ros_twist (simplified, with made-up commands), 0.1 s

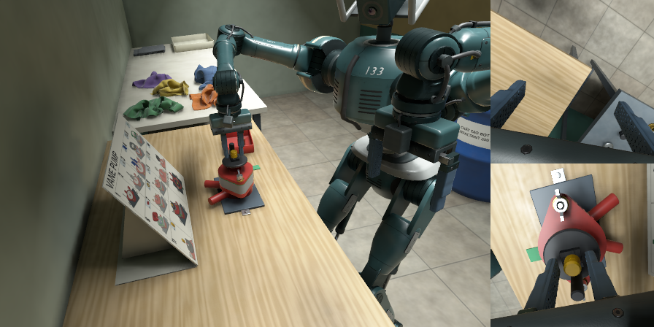R 448 -138 144, 0 -1 -100, 96 -29 0, 33. L 406 389 290, 0 0 -100, 0 100 0, 110. Base. Camera 850 689 624, -41 -77 -49, -86 50 -8

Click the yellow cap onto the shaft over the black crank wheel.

right_twist: {linear: {x: 0.018, y: 0.035, z: 0.173}, angular: {x: 0.00, y: 0.00, z: 0.00}}
right_gripper: {position: 0.033}
left_twist: {linear: {x: 0.000, y: 0.000, z: 0.000}, angular: {x: 0.00, y: 0.00, z: 0.00}}
left_gripper: {position: 0.110}
cmd_vel: {linear: {x: 0.000, y: 0.000}, angular: {z: 0.00}}
